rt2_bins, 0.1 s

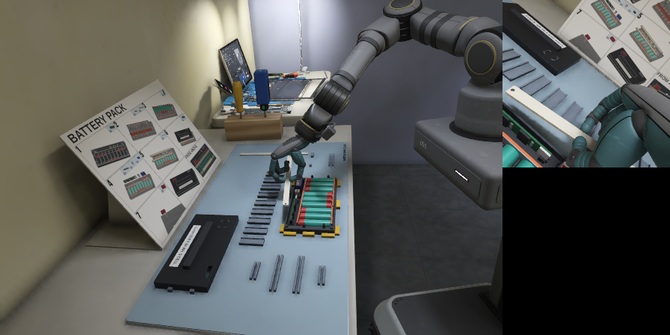R 504 -27 54, 6 21 -97, 98 -20 2, 3, tips 15 27 91, 15 47 92, 5 38 53. Base. Camera 581 723 481, 0 -89 -45, -99 6 -12

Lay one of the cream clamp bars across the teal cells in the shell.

0 120 138 126 129 129 124 255 128 128 128 128 128 128 128 128 128 128 128 128
